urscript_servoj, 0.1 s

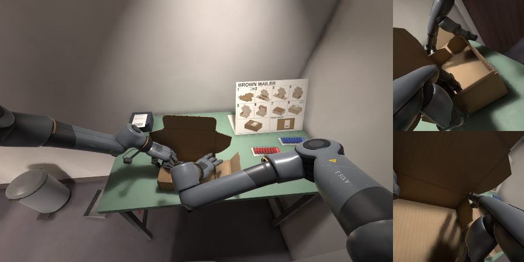R joints 63 33 -96 116 32 -105 140, 456 -26 66, 5 -4 -100, 79 -61 7, 96, tips 5 -25 115, 34 145 94, 6 142 111, -22 144 97. L joints 87 58 -131 90 -2 31 64, 513 140 48, 0 -1 -100, 1 100 -1, 31, tips 17 -25 123, 26 -71 124, 6 -74 124, -15 -72 121. Torso joints 716. Base. Head -1 45. Camera 130 -1 654, 71 -1 -70, -1 -100 0
servoj([1.1077, 0.5776, -1.6686, 2.0249, 0.5585, -1.8307, 2.4471]) # right
rq_move(0) # right
set_thumb([0.005, -0.025, 0.115]) # right
set_index([0.034, 0.145, 0.094]) # right
set_middle([0.006, 0.142, 0.111]) # right
set_ring([-0.022, 0.144, 0.097]) # right
servoj([1.5251, 1.0096, -2.2829, 1.5692, -0.0426, 0.5416, 1.1222]) # left
rq_move(173) # left
set_thumb([0.017, -0.025, 0.123]) # left
set_index([0.026, -0.071, 0.124]) # left
set_middle([0.006, -0.074, 0.124]) # left
set_ring([-0.015, -0.072, 0.121]) # left
set_torso([0.716])
set_base([0.000, 0.000, 0.0000])
set_head([-0.0110, 0.7802])

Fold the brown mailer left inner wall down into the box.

servoj([1.1031, 0.5833, -1.6639, 2.0194, 0.5669, -1.8102, 2.4385]) # right
set_thumb([0.005, -0.023, 0.116]) # right
set_index([0.033, 0.146, 0.093]) # right
set_middle([0.006, 0.136, 0.116]) # right
servoj([1.5119, 0.9760, -2.2896, 1.5418, -0.0491, 0.5252, 1.1329]) # left
rq_move(183) # left
set_thumb([0.017, -0.026, 0.123]) # left
set_index([0.026, -0.068, 0.124]) # left
set_middle([0.006, -0.073, 0.124]) # left
set_ring([-0.015, -0.071, 0.121]) # left
set_base([0.000, 0.000, 0.0003])
